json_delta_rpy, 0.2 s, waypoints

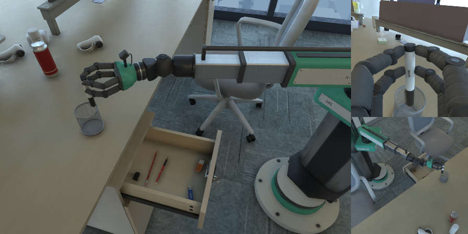R 919 -405 969, 99 -11 2, -12 -98 17, 11, tips 18 -13 146, 18 14 146, -18 14 146, -18 -14 146. Camera 954 222 1428, -32 -60 -74, -88 48 -1

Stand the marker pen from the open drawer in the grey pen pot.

{"arm": {"position": {"x": 18.0, "y": -19.0, "z": 4.1}, "rotation": {"roll": 7.8, "pitch": -1.5, "yaw": 0.4}, "grip": 0.00, "thumb": {"thumb_x": 0.0, "thumb_y": 13.1, "thumb_z": -5.7}, "index": {"index_x": 0.0, "index_y": -19.0, "index_z": -8.6}, "middle": {"middle_x": 0.0, "middle_y": -17.8, "middle_z": -7.7}, "ring": {"ring_x": 0.0, "ring_y": 17.8, "ring_z": -7.7}}}
